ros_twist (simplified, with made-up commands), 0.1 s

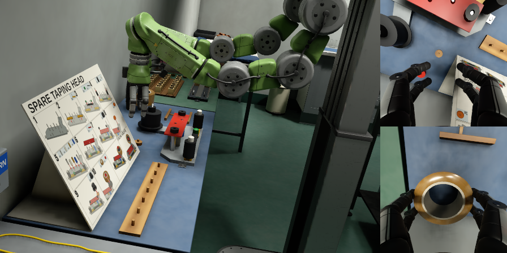R 648 -207 71, 0 0 -100, -13 99 0, 102, tips 19 -60 147, 18 58 147, -18 59 147, -18 -59 147. L 575 182 128, -1 -1 -100, -38 93 0, 51, tips 19 33 147, 18 -34 147, -18 -33 147, -18 33 147. Base. Camera 321 1301 525, 6 -93 -35, -99 -12 13

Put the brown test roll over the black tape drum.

right_twist: {linear: {x: -0.074, y: 0.168, z: 0.122}, angular: {x: 0.00, y: 0.00, z: 0.00}}
right_gripper: {position: 0.087}
right_thumb: {thumb_x: 0.000, thumb_y: 0.000, thumb_z: 0.000}
right_index: {index_x: 0.000, index_y: 0.000, index_z: 0.000}
right_middle: {middle_x: 0.000, middle_y: 0.000, middle_z: 0.000}
right_ring: {ring_x: 0.000, ring_y: 0.000, ring_z: 0.000}
left_twist: {linear: {x: 0.000, y: 0.000, z: 0.000}, angular: {x: 0.00, y: 0.00, z: 0.00}}
left_gripper: {position: 0.051}
left_thumb: {thumb_x: 0.000, thumb_y: 0.000, thumb_z: 0.000}
left_index: {index_x: 0.000, index_y: 0.000, index_z: 0.000}
left_middle: {middle_x: 0.000, middle_y: 0.000, middle_z: 0.000}
left_ring: {ring_x: 0.000, ring_y: 0.000, ring_z: 0.000}
cmd_vel: {linear: {x: 0.000, y: 0.000}, angular: {z: 0.00}}
